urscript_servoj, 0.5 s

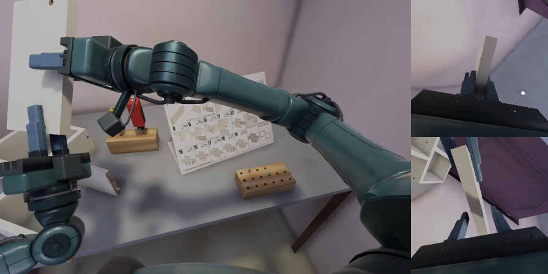R joints 71 27 -60 119 -146 46 -95, 487 78 452, 61 79 -9, -56 51 65, 50. L joints 54 45 -88 123 99 80 -138, 456 121 393, 70 -10 70, -57 51 65, 18. Torso joints 407. Base. Head -22 42. Camera 107 -31 581, 69 -28 -67, -37 -93 0
servoj([1.2479, 0.4704, -1.0493, 2.0743, -2.5553, 0.7957, -1.6548]) # right
rq_move(139) # right
servoj([0.9433, 0.7798, -1.5322, 2.1530, 1.7265, 1.4049, -2.4123]) # left
rq_move(214) # left
set_torso([0.407])
set_base([0.000, 0.000, 0.0000])
set_head([-0.3823, 0.7330])

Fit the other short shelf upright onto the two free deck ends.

servoj([1.2575, 0.4673, -1.0551, 2.0686, -2.5503, 0.7985, -1.6632]) # right
rq_move(232) # right
servoj([0.9444, 0.7783, -1.5317, 2.1499, 1.7210, 1.4060, -2.4096]) # left
rq_move(254) # left
set_base([0.000, 0.000, -0.0002])
